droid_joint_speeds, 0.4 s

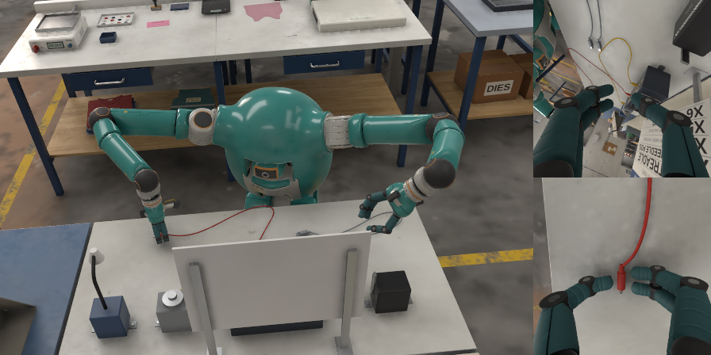R joints 94 102 -69 131 95 -76 22, 394 -319 7, 1 1 -100, 86 52 1, 21, tips 0 -20 129, 12 18 130, -12 19 131. L joints 150 103 -107 87 -34 91 47, 476 338 247, 0 -64 -77, 87 38 -32, 24, tips 0 21 145, 12 -20 146, -12 -20 146. Torso joints 348. Base. Camera 1460 306 1207, -75 -18 -64, -19 98 -5

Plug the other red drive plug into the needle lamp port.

[-0.04, -0.02, -0.02, 0.00, -0.05, 0.04, 0.02, 0.83, 0.000, 0.000, 0.000, 0.000, 0.000, 0.000, 0.000, 0.000, 0.000, 0.00, 0.00, 0.00, 0.00, 0.00, 0.00, 0.00, 0.81, 0.000, 0.000, 0.000, 0.000, 0.000, 0.000, 0.000, 0.000, 0.000, 0.000, 0.000, 0.000, 0.000]
